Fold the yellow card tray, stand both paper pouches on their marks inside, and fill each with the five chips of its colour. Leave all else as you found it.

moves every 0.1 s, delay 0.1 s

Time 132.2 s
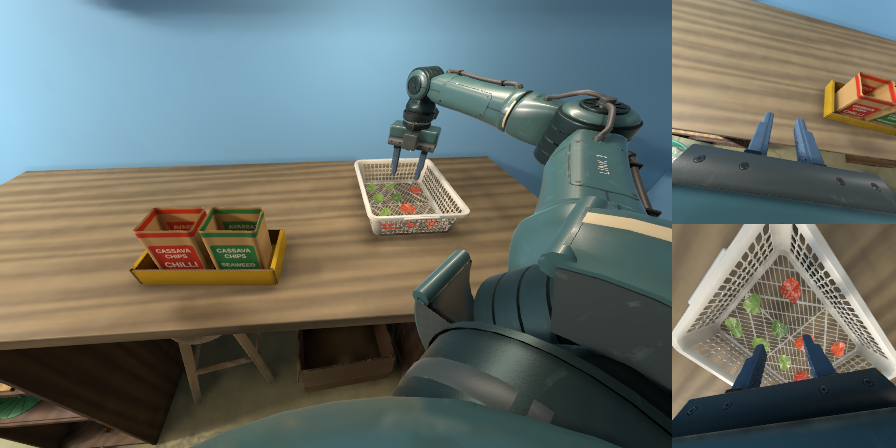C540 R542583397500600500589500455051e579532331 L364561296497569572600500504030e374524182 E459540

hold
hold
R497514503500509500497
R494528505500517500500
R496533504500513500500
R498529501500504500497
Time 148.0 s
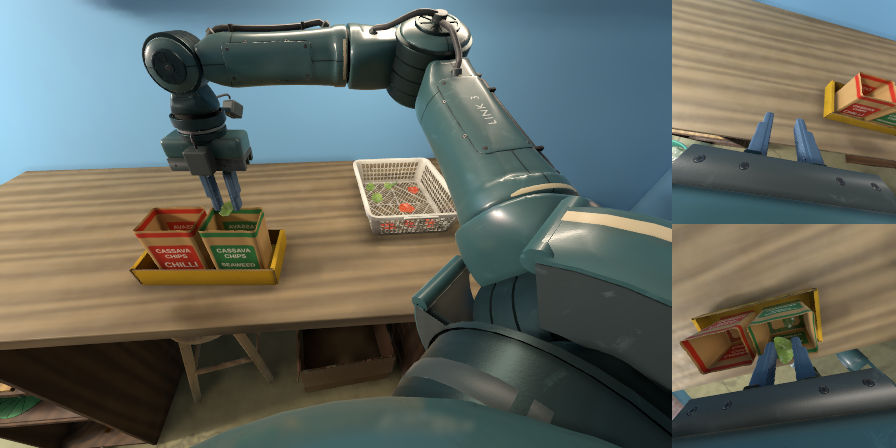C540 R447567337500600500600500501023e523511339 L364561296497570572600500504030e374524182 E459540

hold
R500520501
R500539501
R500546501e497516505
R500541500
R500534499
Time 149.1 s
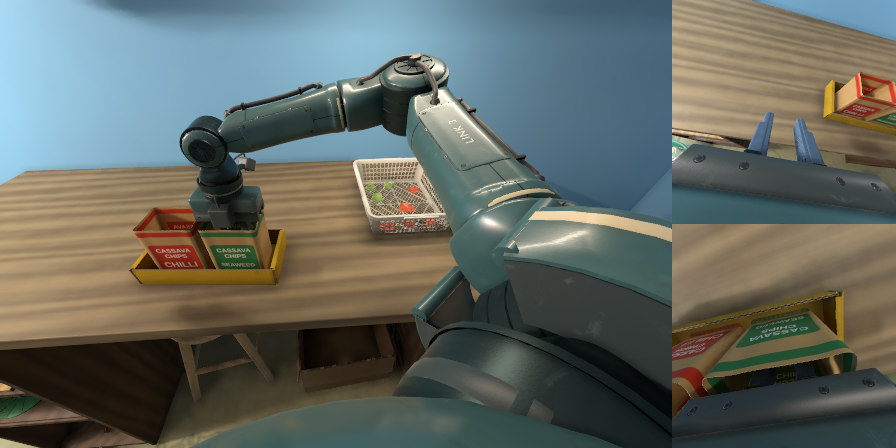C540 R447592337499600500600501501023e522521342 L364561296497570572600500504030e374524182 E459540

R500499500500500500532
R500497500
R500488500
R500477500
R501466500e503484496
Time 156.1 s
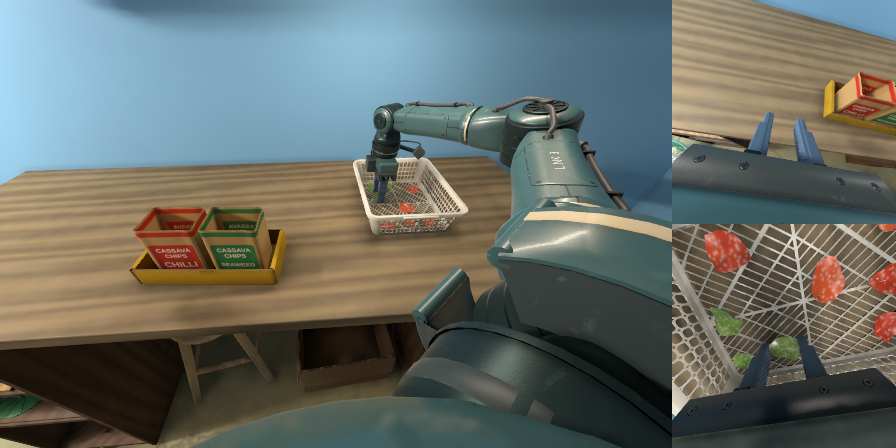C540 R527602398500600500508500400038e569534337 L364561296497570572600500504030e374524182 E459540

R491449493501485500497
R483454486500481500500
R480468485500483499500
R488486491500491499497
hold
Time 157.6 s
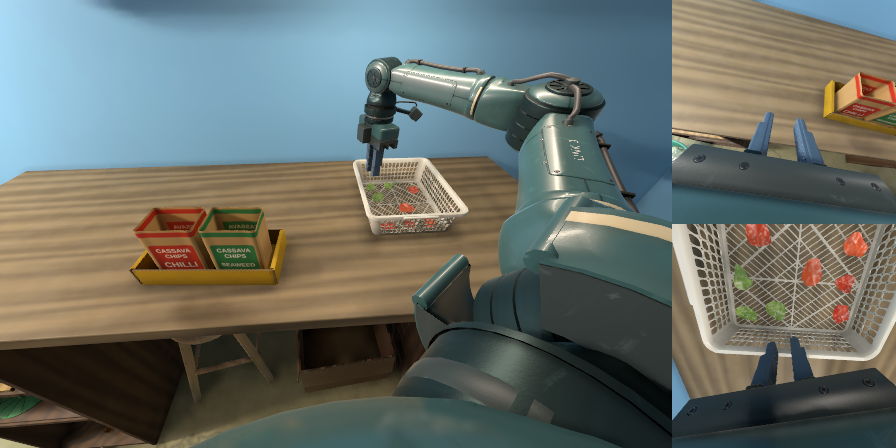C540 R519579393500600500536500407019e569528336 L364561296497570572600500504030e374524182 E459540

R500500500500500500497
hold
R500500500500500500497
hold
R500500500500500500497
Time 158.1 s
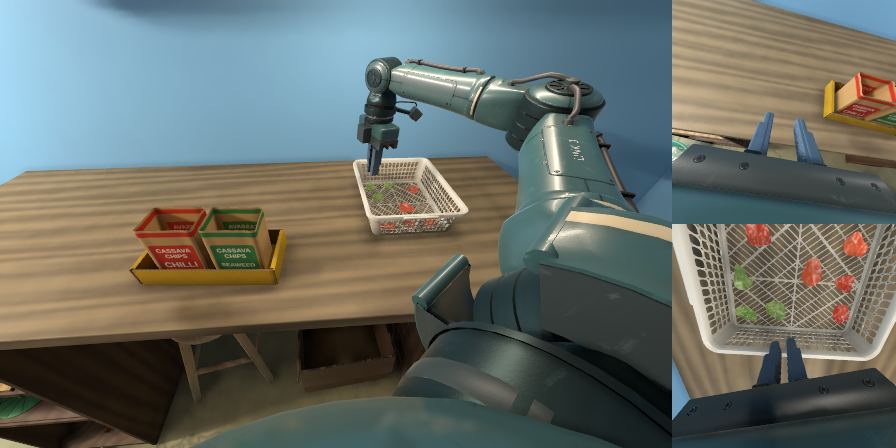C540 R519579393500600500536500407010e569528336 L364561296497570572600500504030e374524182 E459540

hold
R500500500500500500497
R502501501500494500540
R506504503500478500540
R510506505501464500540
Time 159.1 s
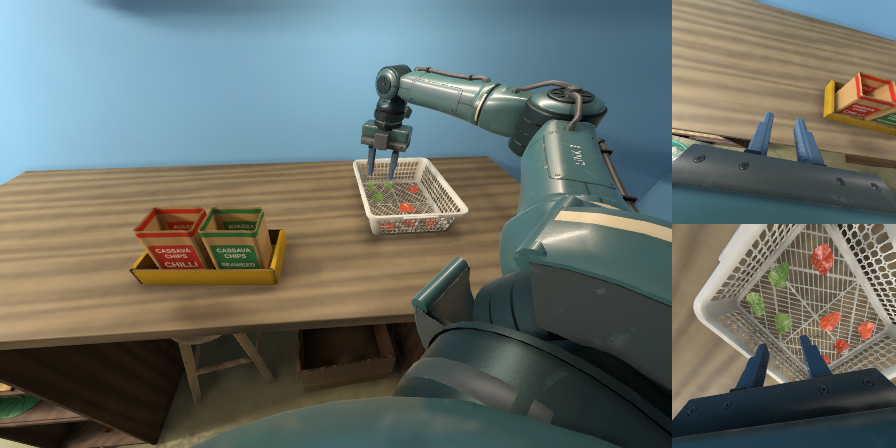C540 R526583396500600500593500462049e571530336 L364561296497570572600500504030e374524182 E459540

R502501501500493500500
hold
R500500500500500500500
hold
hold
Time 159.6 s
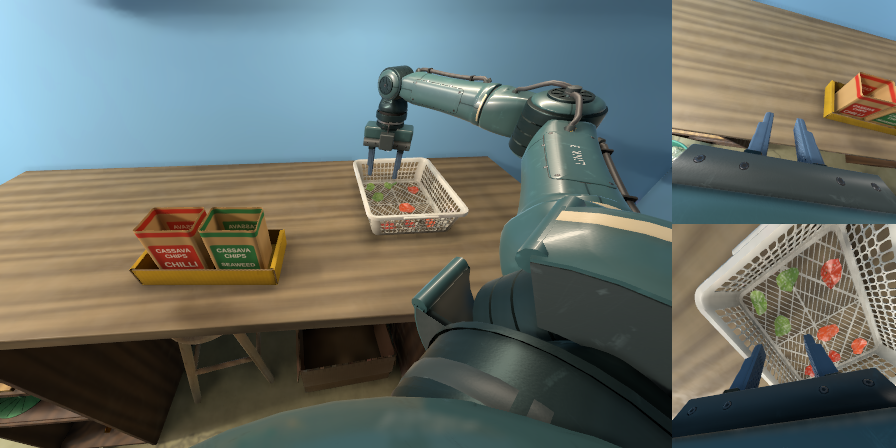C540 R527584397500600500596500474054e571530336 L364561296497570572600500504030e374524182 E459540

hold
R500514504500500499497
R500528507500501499500
R500532506500501499497
R500528502
R500523500500500500497
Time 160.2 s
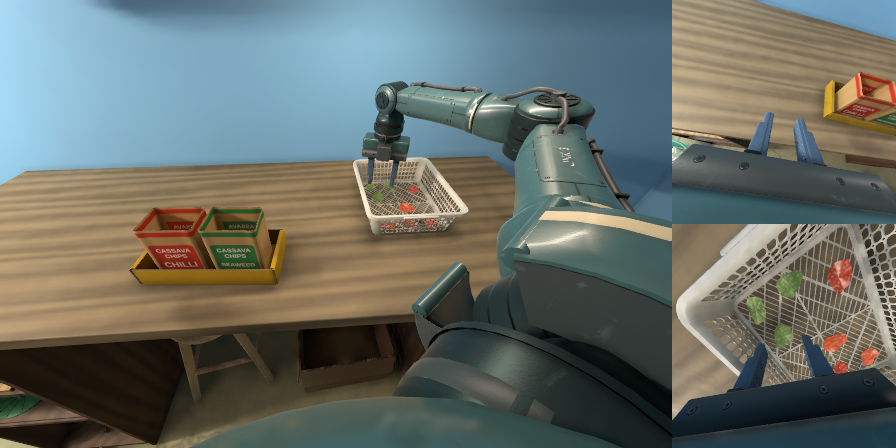C540 R527593399501600500596499473048e569532337 L364561296497570572600500504030e374524182 E459540

R500519500
R499514501500500500497
R499509500
R500504500
hold
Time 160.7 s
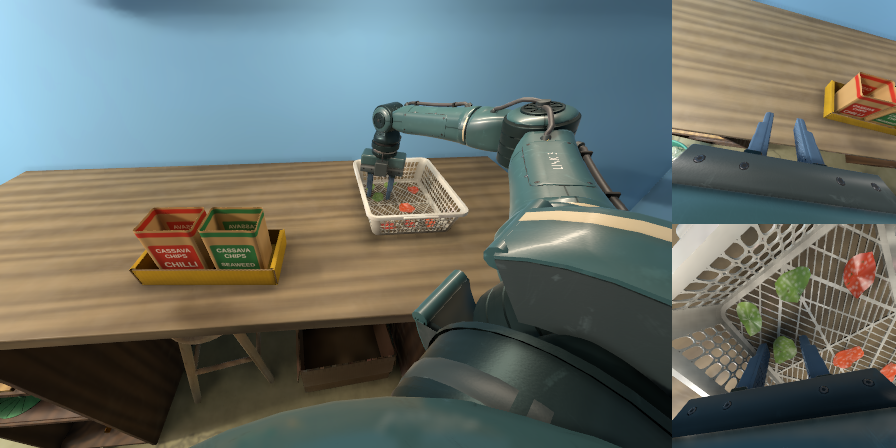C540 R527602399501600500596499473042e568534338 L364561296497570572600500504030e374524182 E459540

hold
R500501500
R500501500500500500497
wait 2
R500501500500500500497
hold
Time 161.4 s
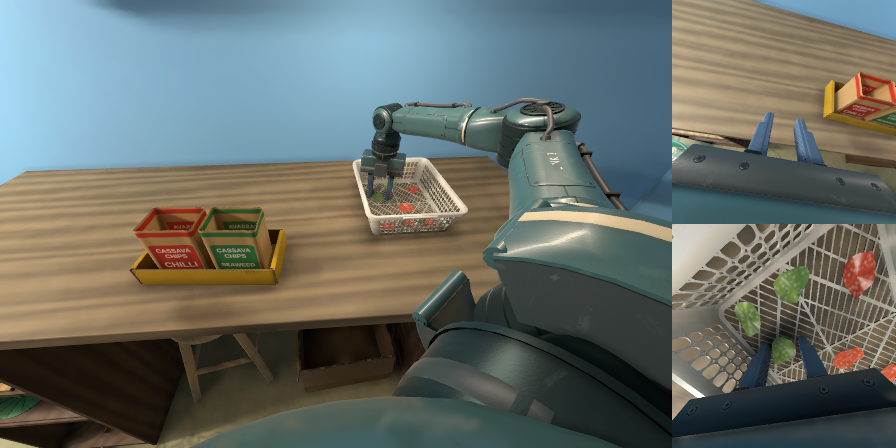C540 R527602399501600500596499473039e568535338 L364561296497570572600500504030e374524182 E459540

R500501500500500501497
hold
R500501500500500500497
hold
hold
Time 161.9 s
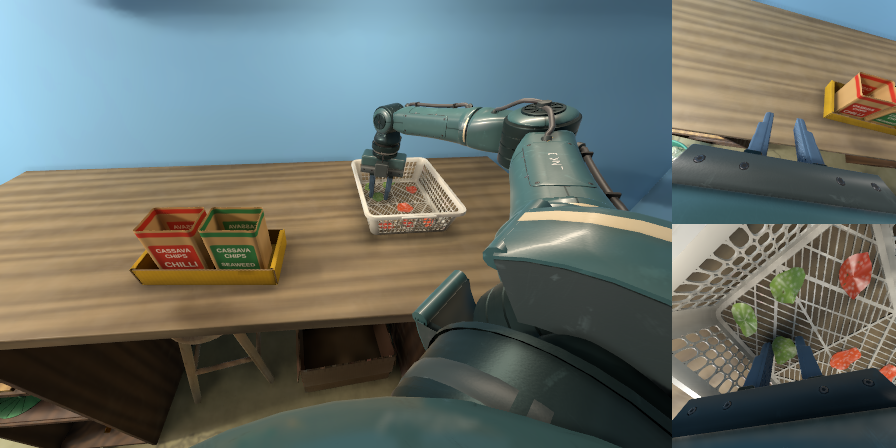C540 R527602399501600500596499473031e569535338 L364561296497570572600500504030e374524182 E459540

hold
hold
R499479499500499501500
R498457498500498501500e504488497
R491449493500497501500e503484496
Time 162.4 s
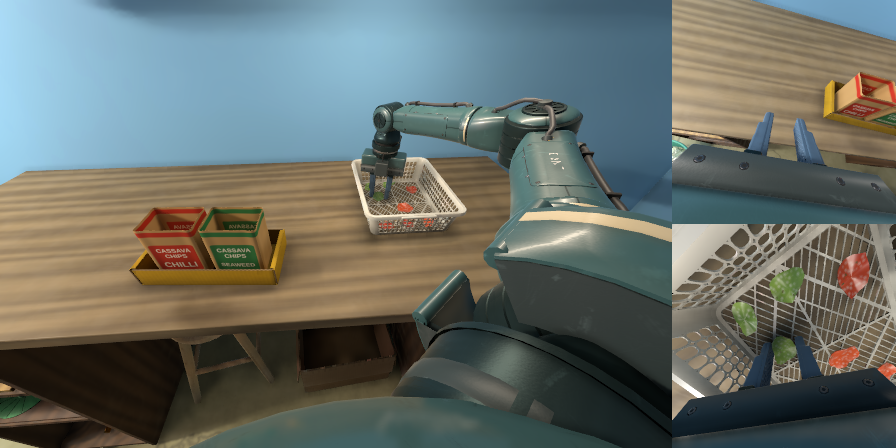C540 R527602398501600500596499473031e569534337 L364561296497570572600500504030e374524182 E459540

R483454486500496500497
R473462478500496500496
R465469472500496500509
R457476467500495500497
R452482463499495500496e484487505
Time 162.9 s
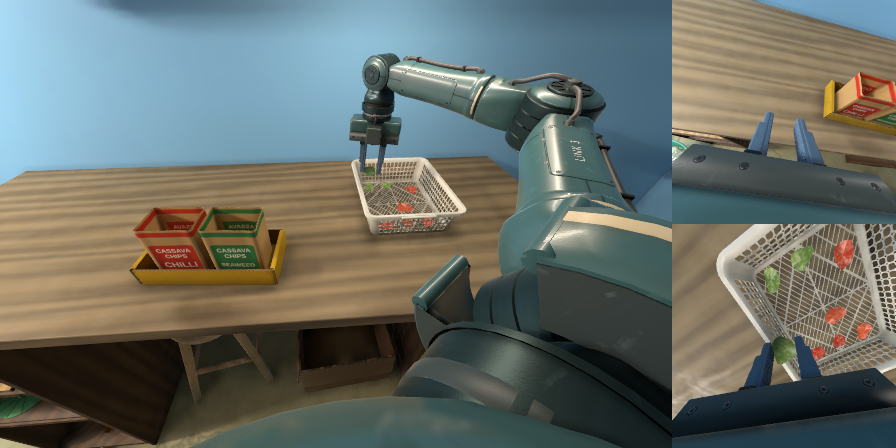C540 R518578391500600501598500479030e569527336 L364561296497570572600500504030e374524182 E459540

R451487462499496500509e481485505
R450489461500496500509
R450490461500495500500
R449490461499495500500
R449492461499496500500e464485505
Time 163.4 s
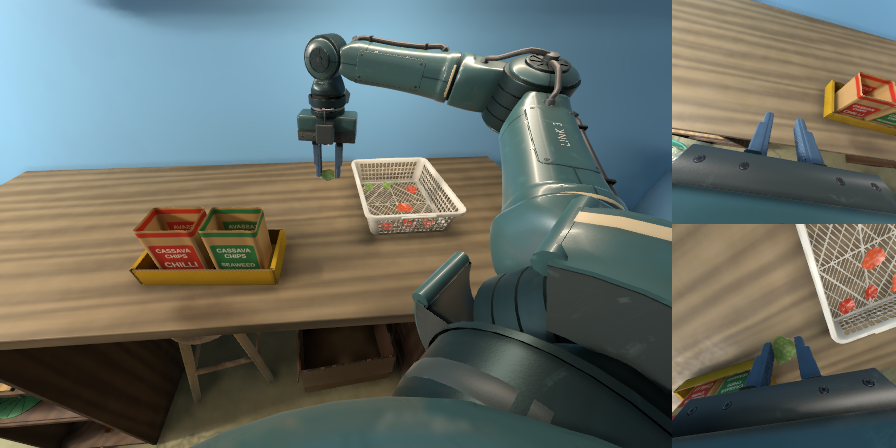C540 R491569371500600501599500488030e558520339 L364561296497570572600500504030e374524182 E459540

R450495461500496500500e462485503
R450498461500495500500e459487501
R449501462500495500500e456490499
R450502463500496501500e455492497
R455502466500496501500e458496496
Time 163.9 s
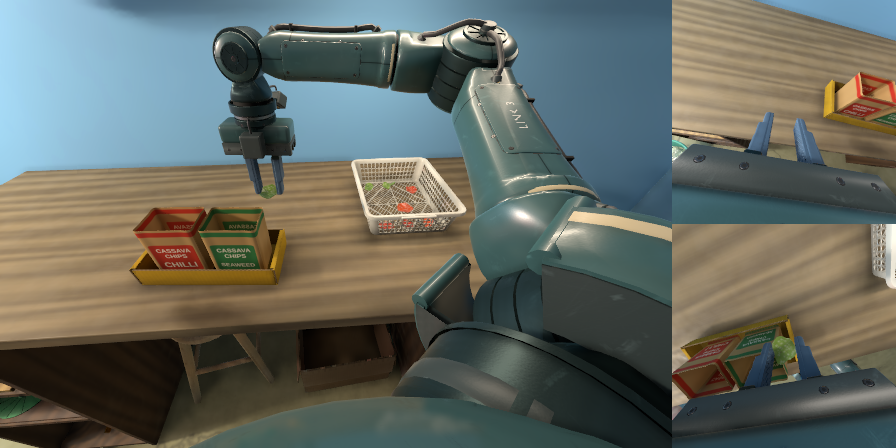C540 R463566350501600500600499496030e536513340 L364561296497570572600500504030e374524182 E459540

R471502478e472497496
R488502491
hold
hold
hold
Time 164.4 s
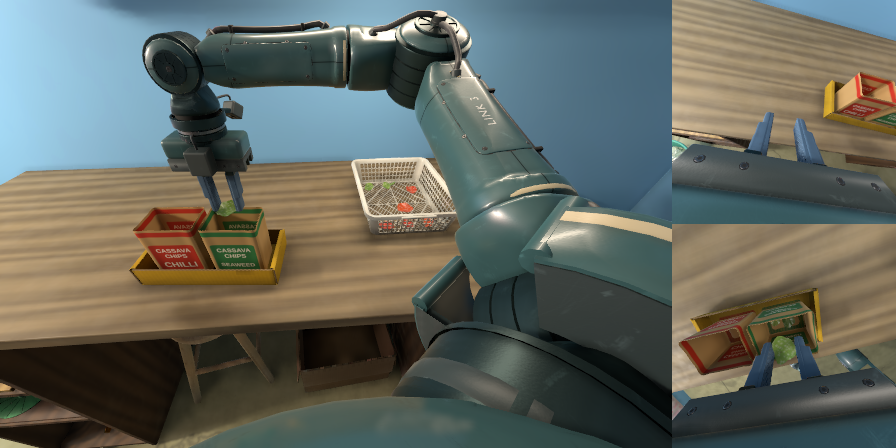C540 R447567337500600500600500501030e523512339 L364561296497570572600500504030e374524182 E459540

hold
R500519500
R500538501
R500546501
R500541501
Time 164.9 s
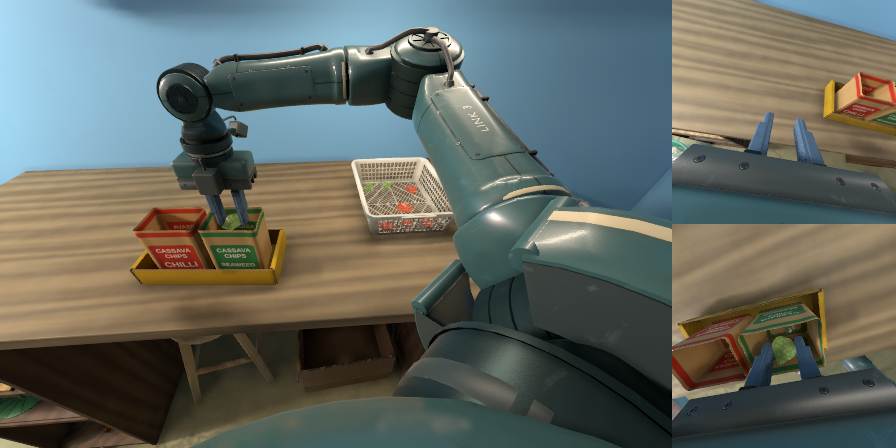C540 R447575337500600500600500501030e523515340 L364561296497570572600500504030e374524182 E459540

R500535500e497512503
R500528500
R500515500
R500505500
R500500500
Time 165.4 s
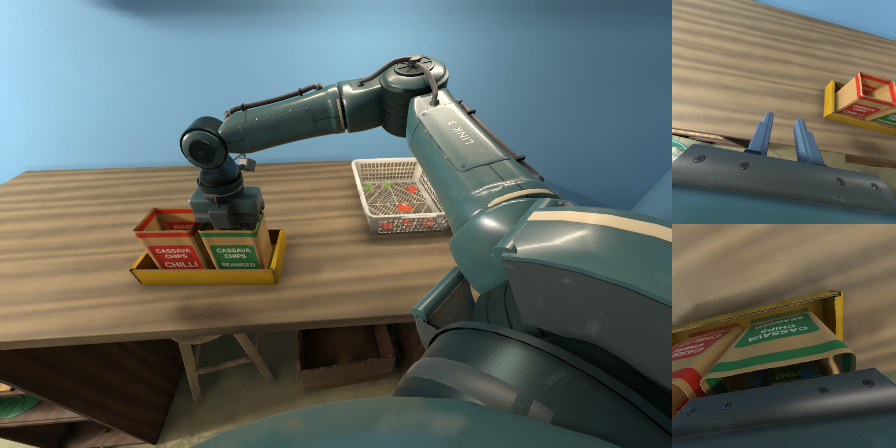C540 R448592337500600500600500501030e522522342 L364561296497570572600500504030e374524182 E459540

hold
R500499500500500500519
hold
hold
hold
R500498500
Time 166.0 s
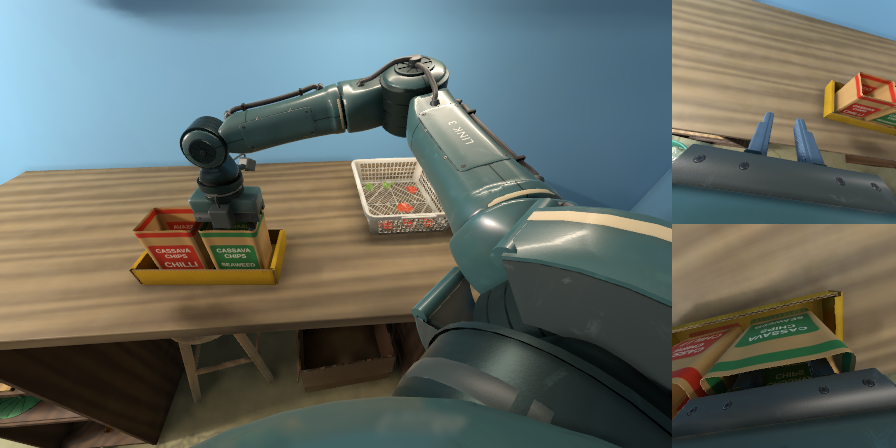C540 R448592337500600500600500501049e522522342 L364561296497570572600500504030e374524182 E459540

R500489500
R500479500
R501468500
R503461502
R508458508e509482496
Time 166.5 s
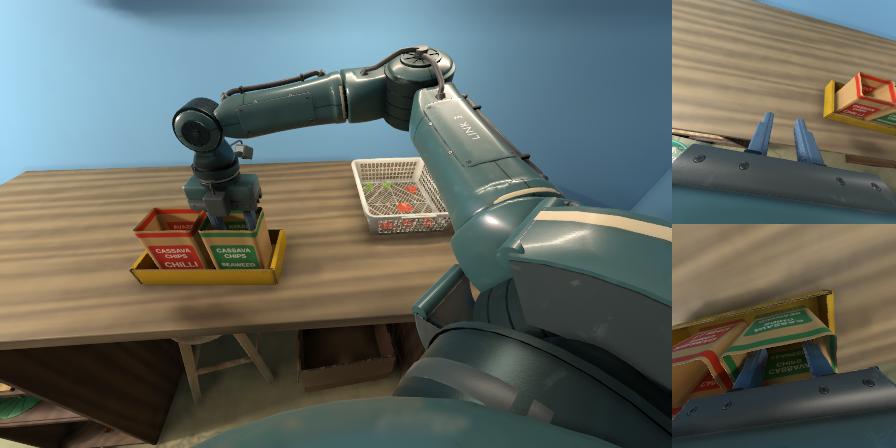C540 R448584337500600500600500501049e523519341 L364561296497570572600500504030e374524182 E459540

R514461514499501500500e515483496
R523471522499503500500
R530482529500503500500
R536493536500504500500
R540502541500504500500
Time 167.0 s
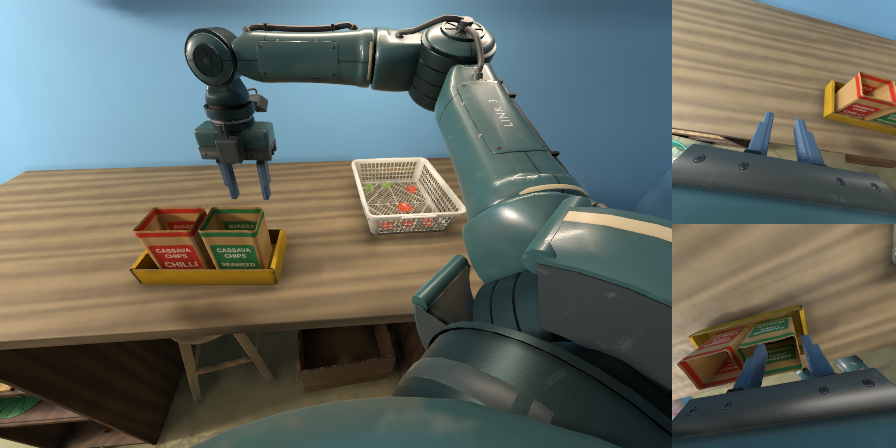C540 R457566347499600500600501498049e533513340 L364561296497570572600500504030e374524182 E459540

R543507544500505499500e532510501
R543509544500505499500e530509499
R543510543500504500500e526510499
R543512543500504500500e524511498
R543512543501505500500
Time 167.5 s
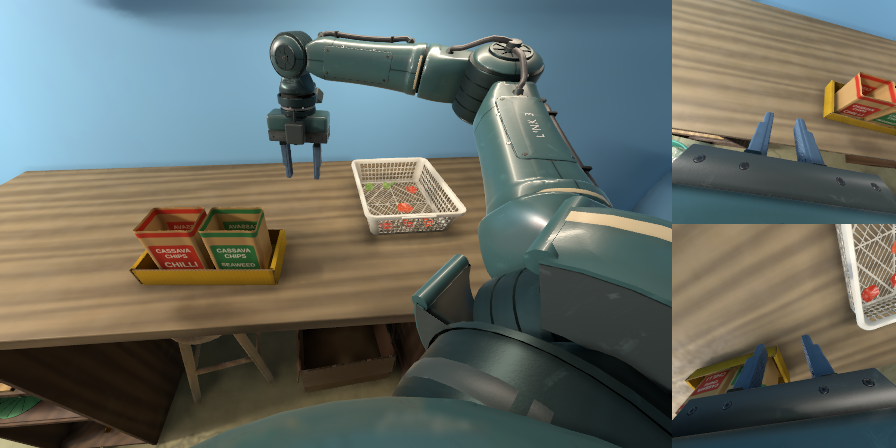C540 R480569370500600499599500489049e550519341 L364561296497569572600500504030e374524182 E459540

R542511543501505500500
R542511543500505500500
R543511544500505500500
R542513543501504500500e501506501
R541515543501504500500e494505503
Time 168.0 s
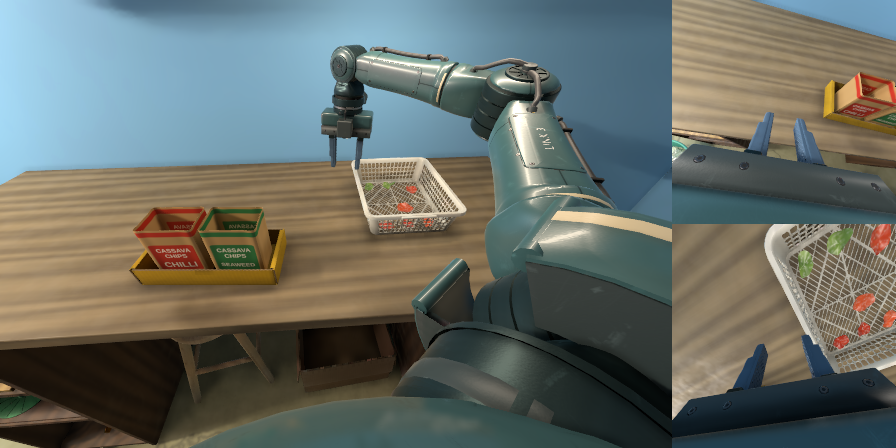C540 R504575394499600499598500480049e557525341 L364561296497570572600500504030e374524182 E459540

R540516542501505500500e487507505
R535517537501504499500
R522512524501502499500
R508505510501501500500
hold
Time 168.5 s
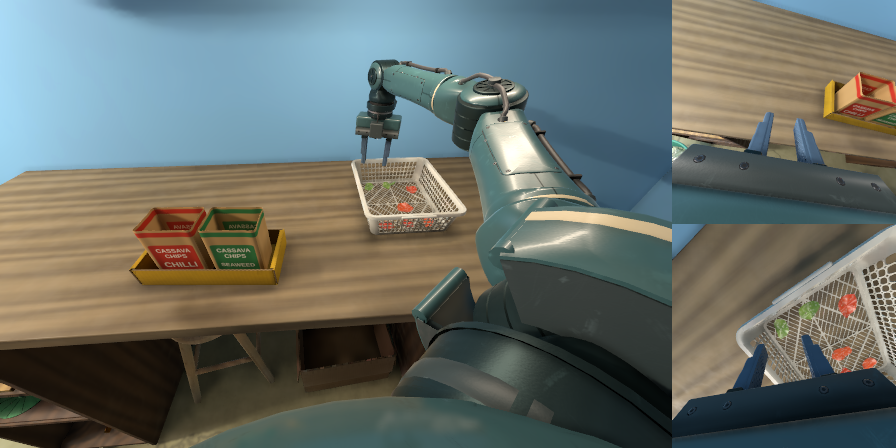C540 R523583412500600499596500474049e550529343 L364561296497570572600500504030e374524182 E459540

hold
R499500501
hold
hold
hold
R497514499500495499497
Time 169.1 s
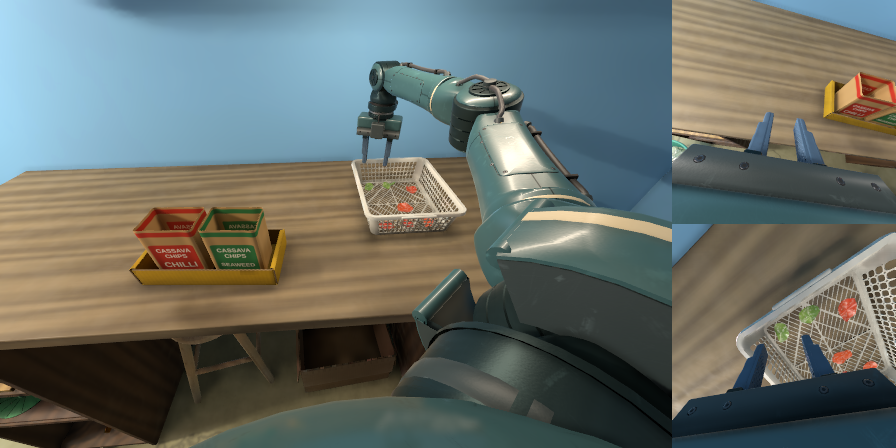C540 R524584414500600500596500473049e550529343 L364561296497570572600500504030e374524182 E459540

R495528499500491498500
R497532499
R498528500500498500497
R500523500
R500518500500500500497
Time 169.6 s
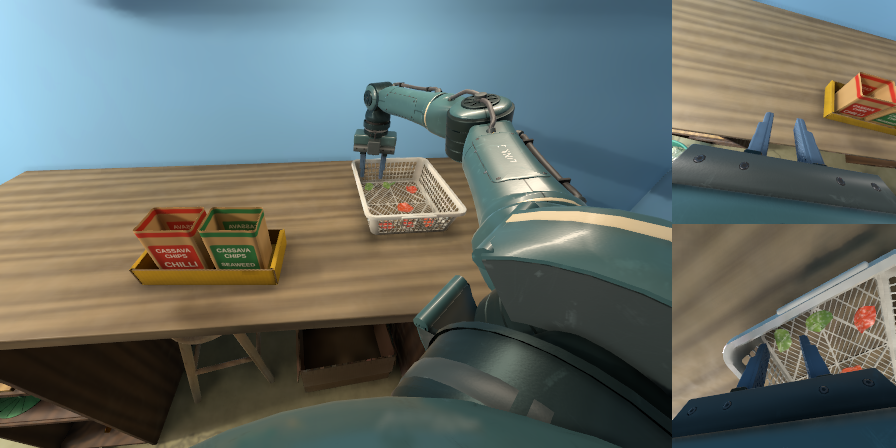C540 R522596414502600500598498481043e549534344 L364561296497570572600500504030e374524182 E459540

R500514500
R500510501500500500497
R500505500
R500501500500500500497
R500500500
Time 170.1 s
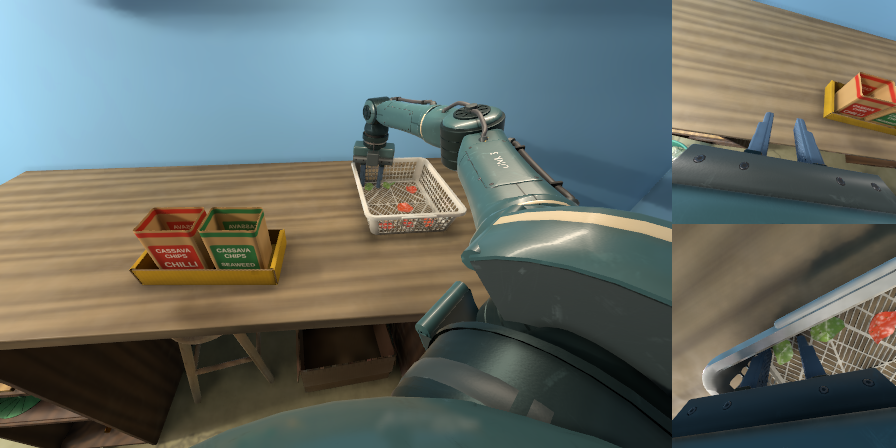C540 R522603414502600500598498482037e549537344 L364561296497570572600500504030e374524182 E459540

hold
hold
hold
R500500500500500500497
R500501500
R500501500500500500497
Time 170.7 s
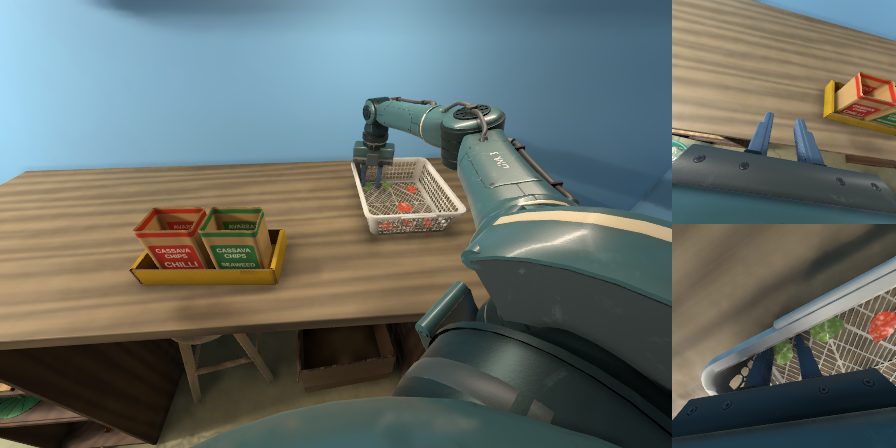C540 R522603414502600500598498482031e549537344 L364561296497570572600500504030e374524182 E459540

hold
R500501500500500500497
hold
R500501500500500500497
hold
hold
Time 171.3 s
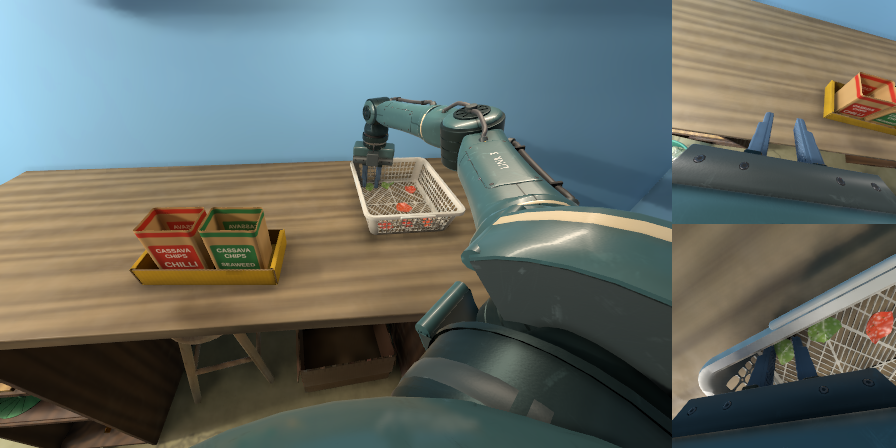C540 R522603414502600500598498482025e549537344 L364561296497570572600500504030e374524182 E459540

R500501500500500500496
R500501500500500500509
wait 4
R500480500500500501500e502488499
R499459498500499502500
R494451492500498501500
R487456486500498500500
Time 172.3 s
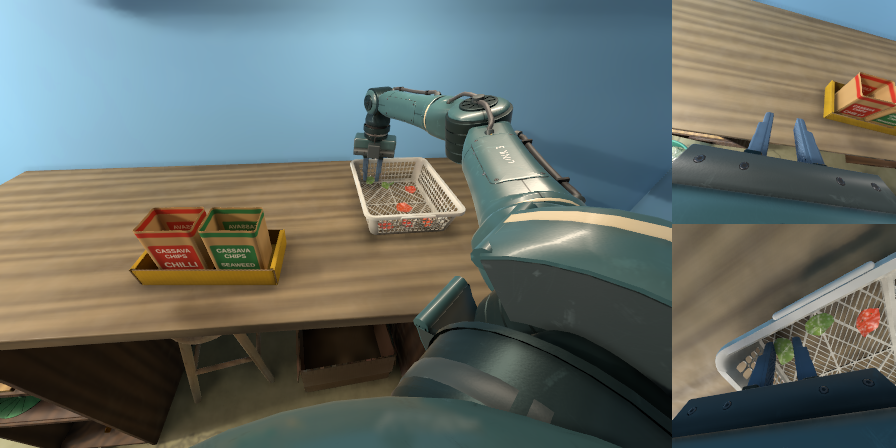C540 R522594413500600500598500482025e550533343 L364561296497570572600500504030e374524182 E459540

R479462479500497500500
R473468471499497500500
R466476464499497500500e508486495
R461483460499497500500
R459488458499497500500
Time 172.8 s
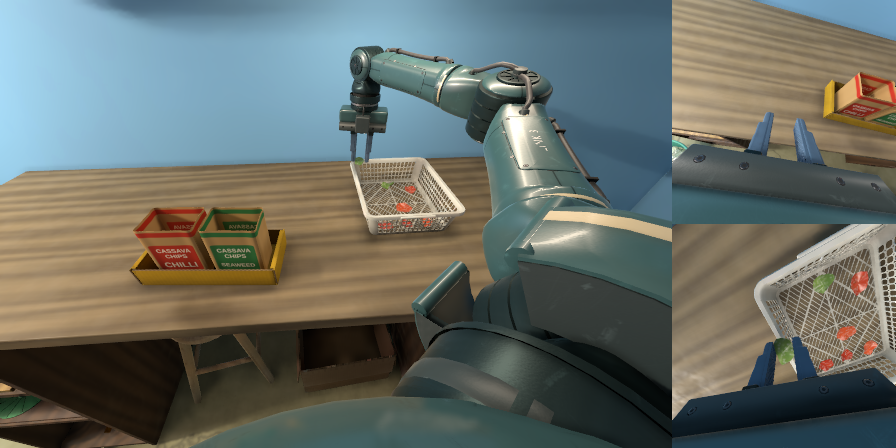C540 R509575401500600500599500487025e556524341 L364561296497570572600500504030e374524182 E459540

R458490457500497500500
R457491456500497500500e491491500
R457491456499497500500e485489501
R457491457e482489501
R457492457499498501500e478491502
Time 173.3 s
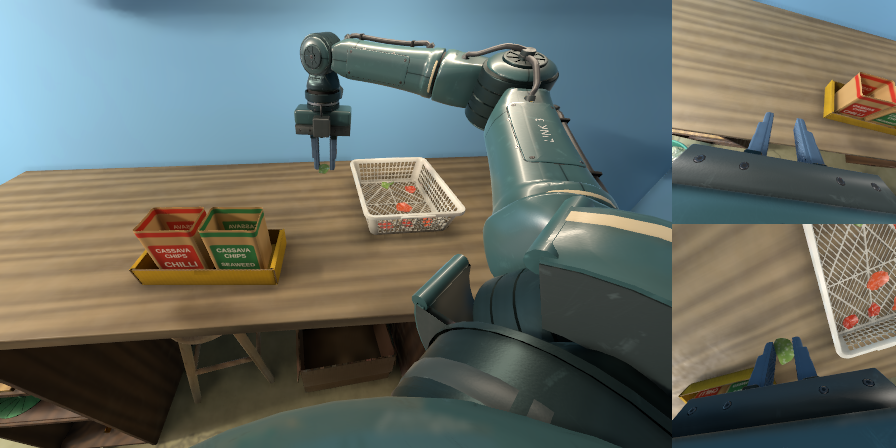C540 R487569377501600501600499493025e552520341 L364561296497570572600500504030e374524182 E459540

R457494456500497501500e475490501
R458497456500497500500e471489500
R458499457500497500500e468489499
R457501458499497500500
R458503458499497500500
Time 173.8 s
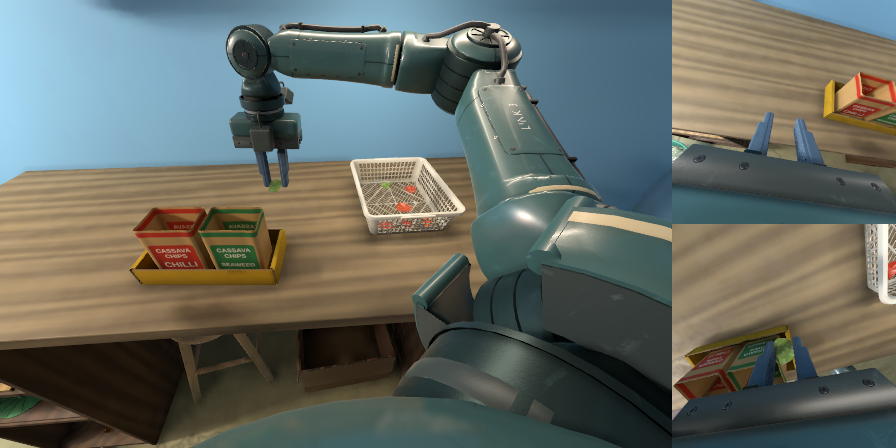C540 R463566353500600501600500497025e538514341 L364561296497570572600500504030e374524182 E459540

R462503462500497500500
R476502475
R490501490
hold
hold
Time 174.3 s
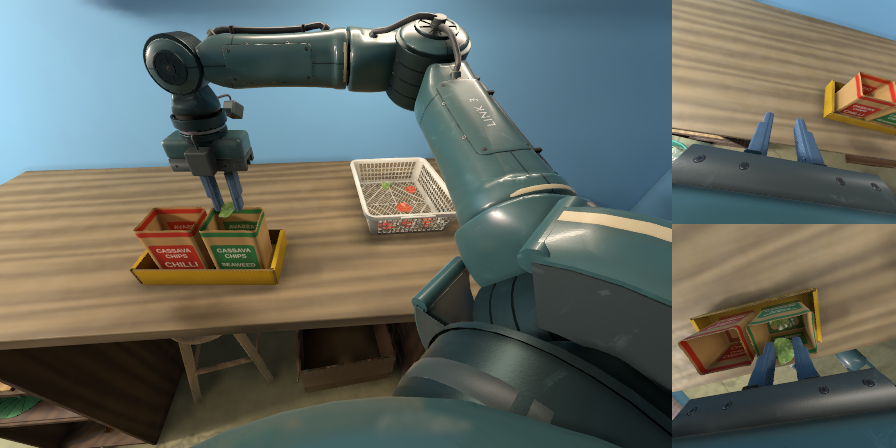C540 R447567337500600500600500501025e523512339 L364561296497570572600500504030e374524182 E459540

hold
hold
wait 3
R501500500
hold
hold
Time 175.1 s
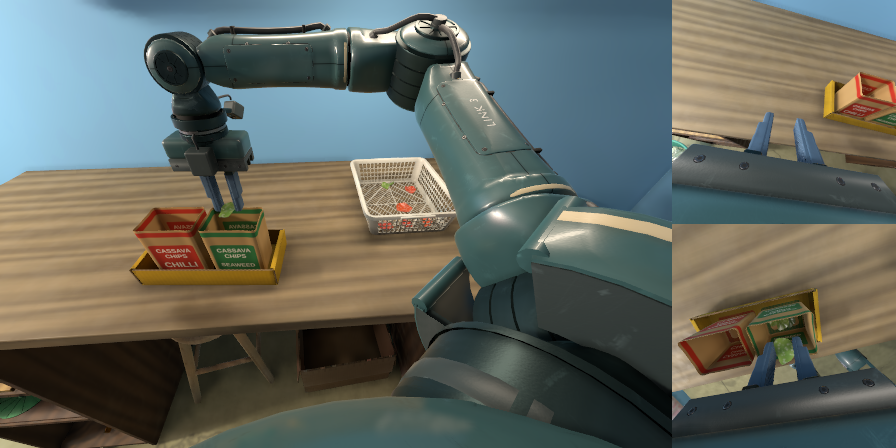C540 R448567337500600500600500501025e523512339 L364561296497570572600500504030e374524182 E459540

hold
R500520500e500505502
R500539500e498512504
R500546501
R500541501
R500535500
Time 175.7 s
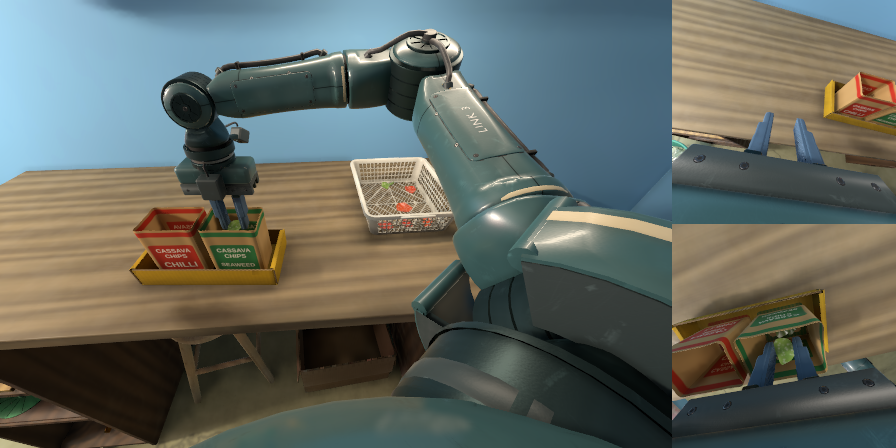C540 R448578337500600500600500501025e523517341 L364561296497570572600500504030e374524182 E459540

R499527500
R500516500
hold
hold
hold
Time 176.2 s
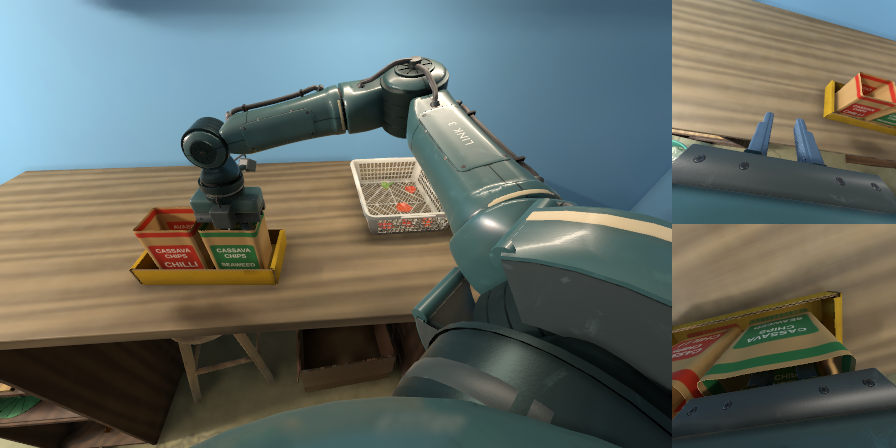C540 R448593337500600500600500501025e522522342 L364561296497570572600500504030e374524182 E459540

hold
hold
R500499500500500500526
R500497500
R500488500
R500477500
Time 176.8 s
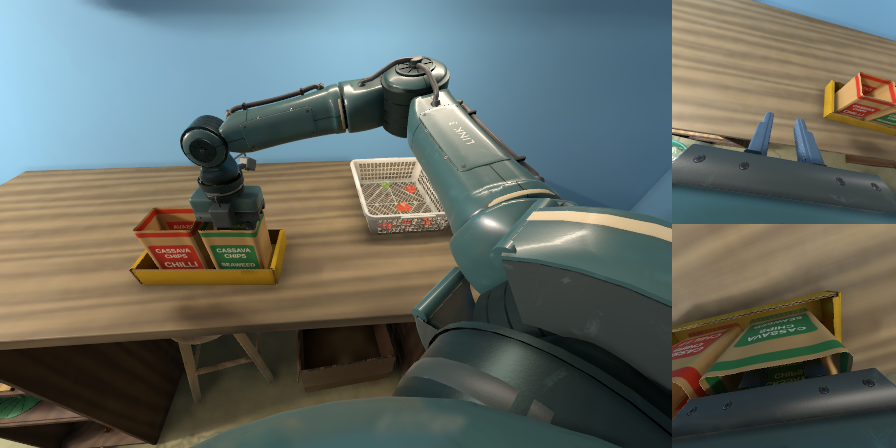C540 R448592337500600500600500501038e522522342 L364561296497570572600500504030e374524182 E459540

R501466500e504483496
R504458501e507480495
R512457504e514482496
R522462507e523487498
R534473511e534493500
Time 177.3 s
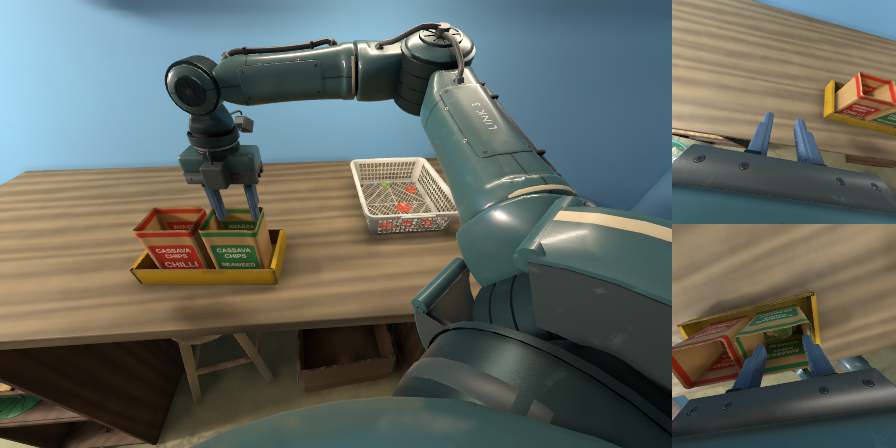C540 R452572339500600500600500501051e526514340 L364561296497570572600500504030e374524182 E459540

R543484514499499500500e543499500
R552496517
R557504519500499500500
R560510520
R560512520500499499500
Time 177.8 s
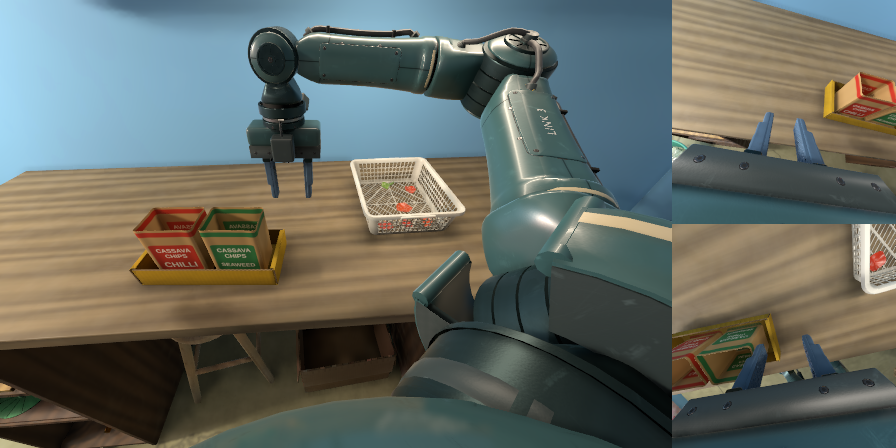C540 R478567348499600500600501503051e550516340 L364561296497570572600500504030e374524182 E459540

R559513520500498499500
R558514520
R559514521500499500500
R559514521500499500500
R559515520500499500500
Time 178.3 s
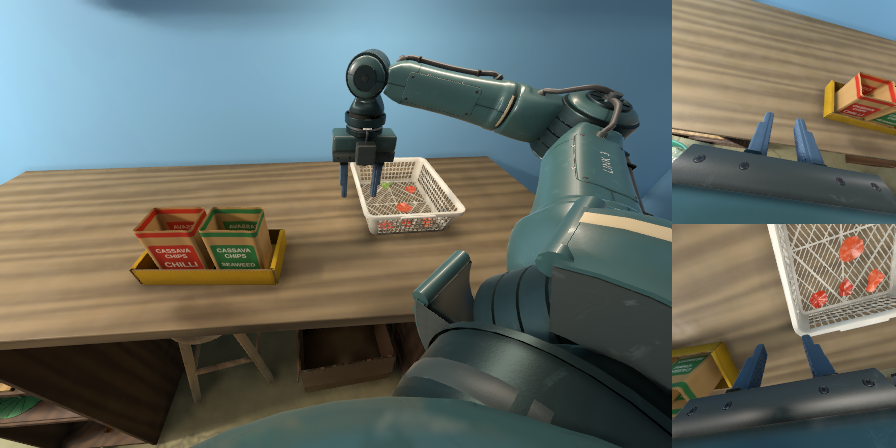C540 R511574359499600500600501505051e578530332 L364561296497569572600500504030e374524182 E459540

R557516520500499499500
R555518519500499499500
R550518518501499500500
R532513511501499500500
R512505505
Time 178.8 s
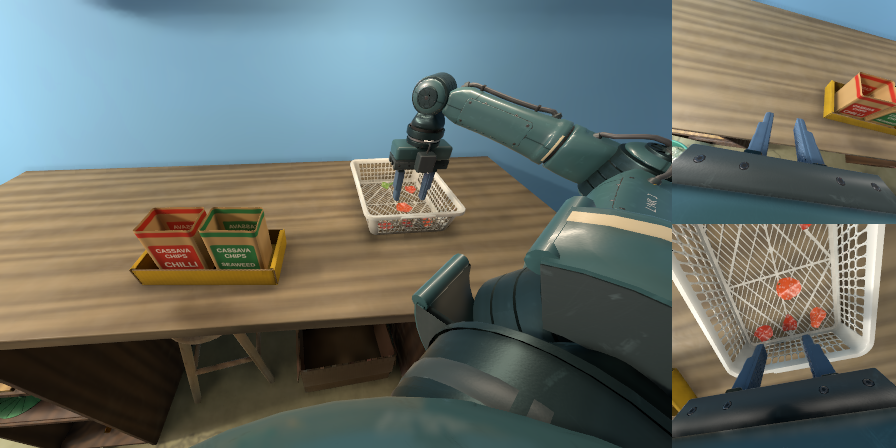C540 R538582368499600500600501507051e593542319 L364561296497570572600500504030e374524182 E459540

R502501502500500499500
hold
hold
hold
hold
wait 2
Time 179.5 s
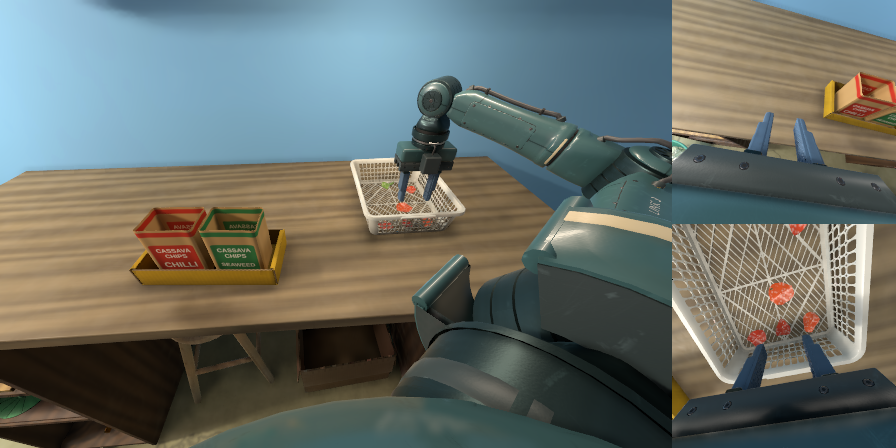C540 R541584369500600500600500507051e594543318 L364561296497570572600500504030e374524182 E459540

R499499499
hold
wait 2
R498515501500499499497
R496529502500499498500
R497532501
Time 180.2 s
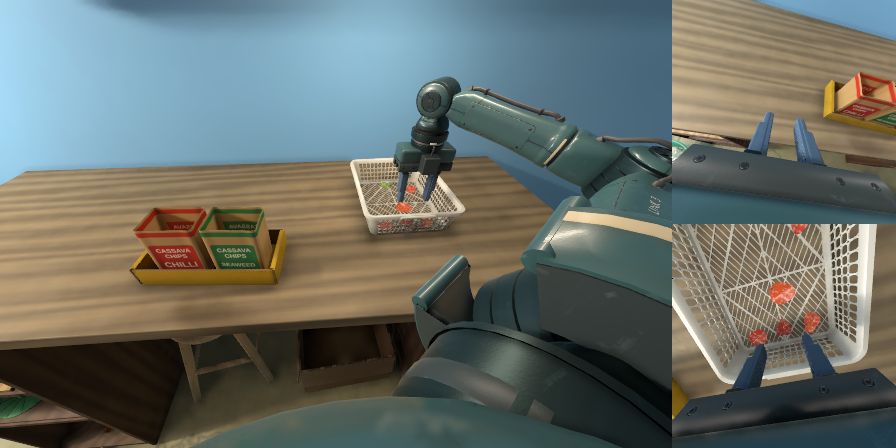C540 R541584369500600500600500507051e594542318 L364561296497570572600500504030e374524182 E459540

R499528500500500500497
R501523500
R500518500500500500497
R500514500
R500510500
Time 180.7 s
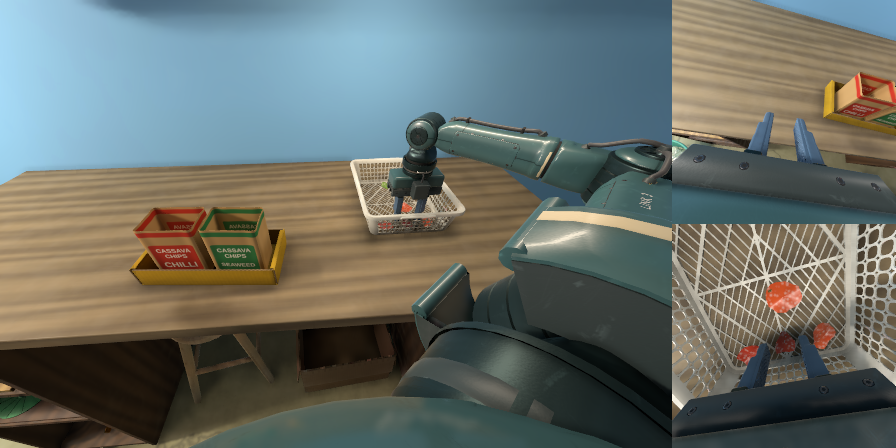C540 R540600370502600499600498508042e594542318 L364561296497570572600500504030e374524182 E459540

R500505500
R500502500
hold
R500502500500500500497
hold
hold
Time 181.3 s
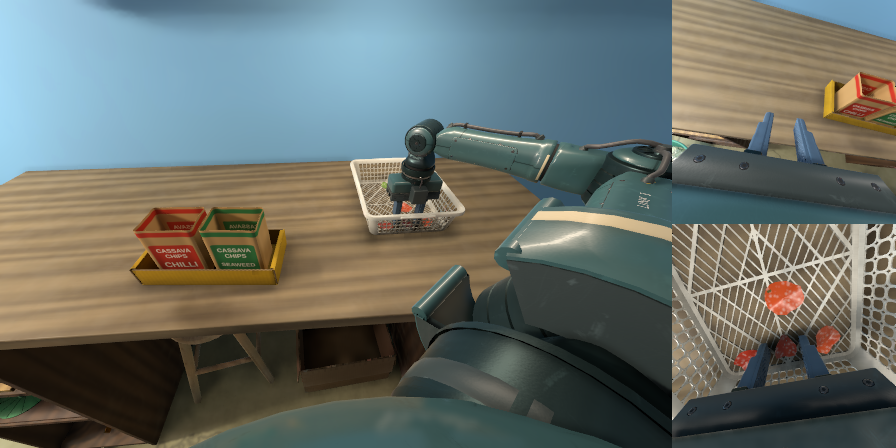C540 R540602370502600500600498508039e594542318 L364561296497569572600500504030e374524182 E459540

R500501500500500500497
hold
R501501500500500500497
hold
R500501500500500500497
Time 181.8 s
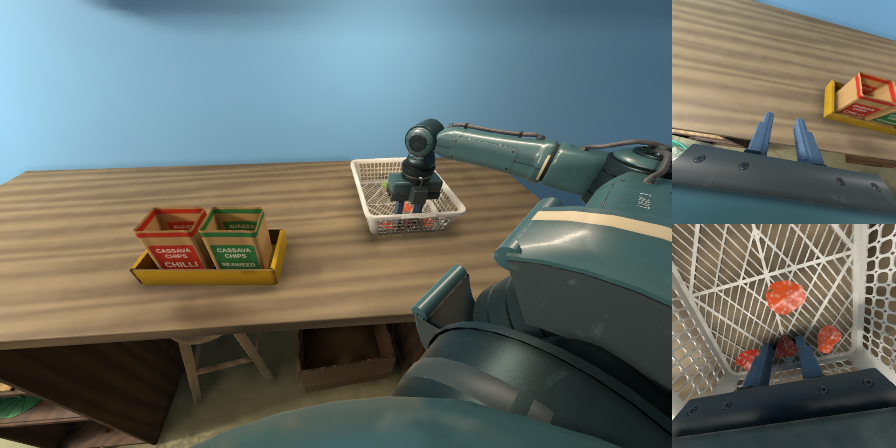C540 R540602370501600500600499508033e594542318 L364561296497570572600500504030e374524182 E459540

hold
R500501500500500500497
hold
hold
R499479500
R497457499499500501500
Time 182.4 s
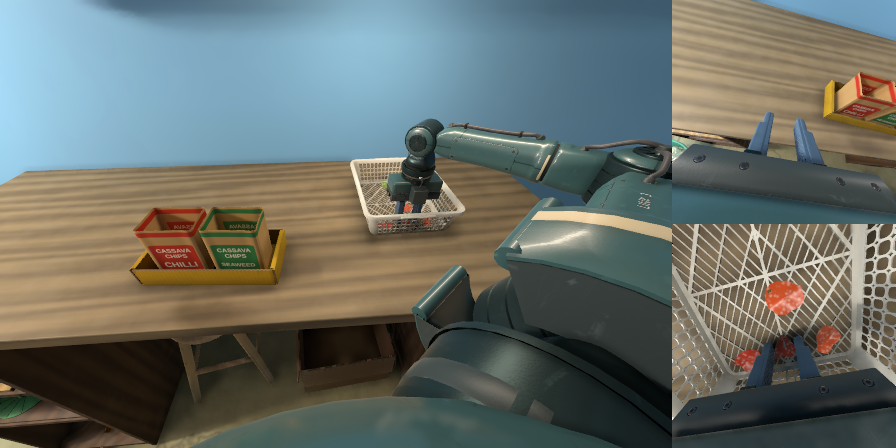C540 R540602370502600500600498508028e594543318 L364561296497569572600500504030e374524182 E459540

R488450496
R479455493500501501500
R468462491
R459470488500501500500
R450478486
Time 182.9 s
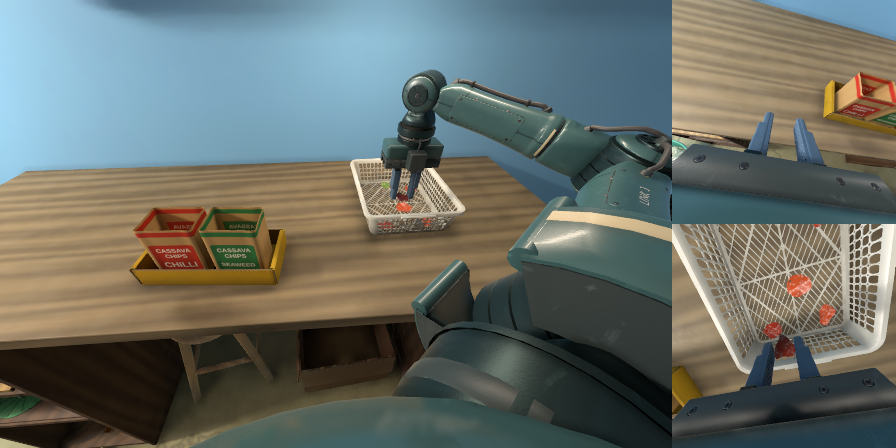C540 R531579367500600500600500507028e590539322 L364561296497570572600500504030e374524182 E459540

R444485484499501500500e467476524
R441490483499501500500e462475524
R440491484500502500500
R439493483
R439493483
